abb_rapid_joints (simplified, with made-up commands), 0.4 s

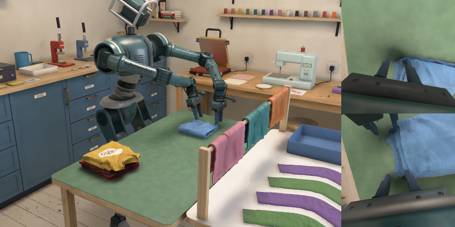R joints 75 -17 -109 74 -120 75 100, 391 167 824, 33 1 -95, 1 -100 -1, 40. L joints 75 32 -98 79 79 -71 -129, 520 175 820, 3 -1 -100, 2 -100 1, 40. Torso joints 421. Base. Camera 1342 -1572 1534, -52 79 -33, 83 55 0
T_ROB_R: MoveAbsJ [74.8,-16.8,-108.8,74.3,-120.3,74.6,100.3], v10, fine, tool0;
T_ROB_R: g_MoveTo 40.2;
T_ROB_L: MoveAbsJ [75.0,32.4,-98.0,79.1,79.1,-70.6,-129.5], v10, fine, tool0;
T_ROB_L: g_MoveTo 39.7;
Set_torso [421.1];
Set_base [0.0,0.0,0.0];

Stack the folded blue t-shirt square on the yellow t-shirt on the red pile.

T_ROB_R: MoveAbsJ [76.9,-15.8,-106.3,76.9,-119.0,75.5,100.2], v60, fine, tool0;
T_ROB_L: MoveAbsJ [77.4,33.0,-97.6,81.0,79.6,-74.5,-128.5], v60, fine, tool0;
Set_base [0.0,-0.3,0.0];
